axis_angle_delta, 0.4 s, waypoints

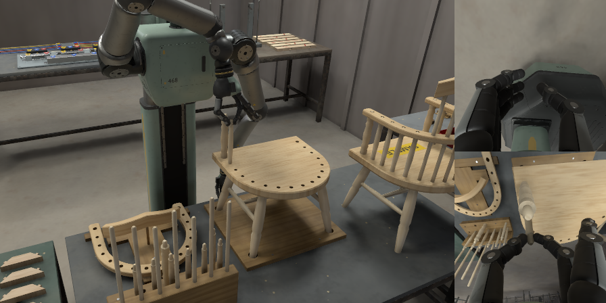R 350 73 1017, 25 7 -97, -1 100 7, 7, tips 0 -13 145, 23 87 141, 0 11 147, -23 87 142. L -140 296 322, 0 -2 -100, 100 1 0, 20, tips 0 20 145, 23 -18 146, 0 -18 146, -23 -18 146. Base. Camera 1429 -475 1566, -78 39 -48, 43 90 3

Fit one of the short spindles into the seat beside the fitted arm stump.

right position: 0.0 0.0 -0.3; rotation: 0.87 -0.48 -0.13 0.1; gripper: 1.0; thumb: 0.0 -0.2 -0.1; index: 0.0 -0.1 0.1; middle: 0.0 0.2 0.0; ring: 0.0 0.1 0.0
left position: 0.0 0.0 0.0; rotation: 0.91 -0.40 0.05 0.1; gripper: 2.0; thumb: 0.0 0.0 0.0; index: 0.0 -0.1 0.0; middle: 0.0 -0.1 0.0; ring: 0.0 -0.1 0.0
base: 0.0 0.0 0.0
